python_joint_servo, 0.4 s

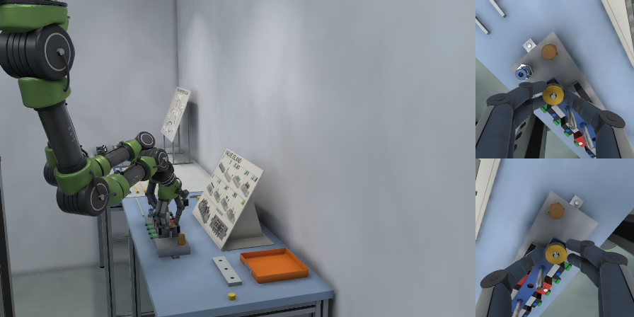R joints -51 14 86 -11 -61 -164, 430 188 890, 0 0 -100, -80 -60 1, 33, tips 0 -25 145, 12 24 147, -12 25 147. L joints 38 -1 104 39 -94 106, 429 405 890, 0 0 -100, 74 -67 -1, 20, tips 0 19 144, 12 -19 146, -12 -18 146. Torso joints 708. Base. Camera 168 -1431 1453, 29 94 -21, 96 -29 0
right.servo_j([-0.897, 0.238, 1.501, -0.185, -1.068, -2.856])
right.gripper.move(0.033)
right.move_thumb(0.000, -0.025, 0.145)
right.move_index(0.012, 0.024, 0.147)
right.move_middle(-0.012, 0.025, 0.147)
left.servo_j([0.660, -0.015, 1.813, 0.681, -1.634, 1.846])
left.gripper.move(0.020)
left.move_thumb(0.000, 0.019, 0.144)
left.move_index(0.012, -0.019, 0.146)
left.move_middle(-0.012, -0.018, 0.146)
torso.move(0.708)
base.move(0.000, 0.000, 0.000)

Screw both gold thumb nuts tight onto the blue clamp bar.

right.servo_j([-0.887, 0.233, 1.507, -0.139, -1.055, -2.927])
right.gripper.move(0.034)
right.move_thumb(0.000, -0.026, 0.146)
right.move_index(0.012, 0.024, 0.146)
left.servo_j([0.660, 0.052, 1.740, 0.719, -1.855, 1.583])
left.gripper.move(0.005)
left.move_thumb(0.000, 0.007, 0.140)
left.move_index(0.012, -0.008, 0.142)
left.move_middle(-0.012, -0.010, 0.143)
